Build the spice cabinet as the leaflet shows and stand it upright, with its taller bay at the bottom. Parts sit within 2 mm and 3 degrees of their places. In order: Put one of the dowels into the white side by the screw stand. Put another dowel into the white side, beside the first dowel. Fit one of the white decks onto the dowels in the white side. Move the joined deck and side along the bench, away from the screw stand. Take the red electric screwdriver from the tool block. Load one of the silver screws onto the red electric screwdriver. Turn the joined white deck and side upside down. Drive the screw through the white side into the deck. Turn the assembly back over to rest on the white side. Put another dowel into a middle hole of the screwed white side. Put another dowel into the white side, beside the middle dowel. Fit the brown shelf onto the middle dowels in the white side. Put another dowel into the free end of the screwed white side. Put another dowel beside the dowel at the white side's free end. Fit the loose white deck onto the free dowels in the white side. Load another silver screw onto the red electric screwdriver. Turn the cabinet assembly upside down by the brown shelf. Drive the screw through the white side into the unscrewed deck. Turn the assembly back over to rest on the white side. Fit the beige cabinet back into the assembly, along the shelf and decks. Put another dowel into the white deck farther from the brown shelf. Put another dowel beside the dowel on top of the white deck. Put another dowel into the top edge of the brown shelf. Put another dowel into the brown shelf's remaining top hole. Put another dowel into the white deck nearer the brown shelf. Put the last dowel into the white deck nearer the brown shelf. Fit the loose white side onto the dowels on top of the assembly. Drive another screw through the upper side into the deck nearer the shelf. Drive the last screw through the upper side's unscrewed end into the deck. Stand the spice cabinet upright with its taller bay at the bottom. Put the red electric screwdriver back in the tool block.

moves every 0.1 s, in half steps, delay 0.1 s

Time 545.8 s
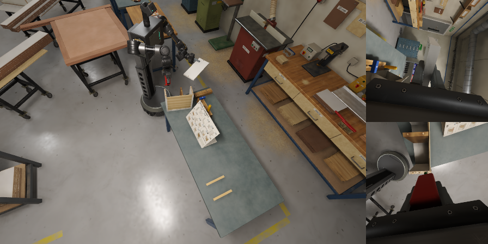C561 R465768503500600499533499406042e400691515 L551790591580500440500400499016e508818686

R499496503 B501501431
R499496503 B501501424
L497496502 B500501419
B500501416
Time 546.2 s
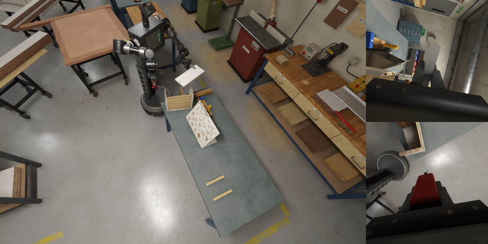C561 R428768492500600499510499401042e370691518 L532790558564501423500400499016e512818662

B501501417
R496496504 L497496503 B501501418
B501501418
B501501422
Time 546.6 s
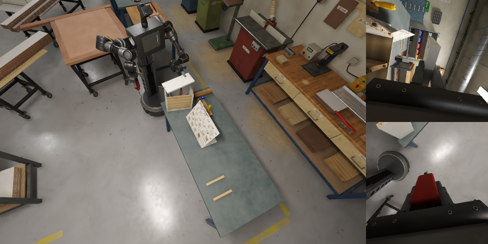C561 R387768490500600499486499401042e338691529 L504790529544501410499400499016e510818636

B501502429
R501496503 B500502435
B501502442
L502496505 B501502452
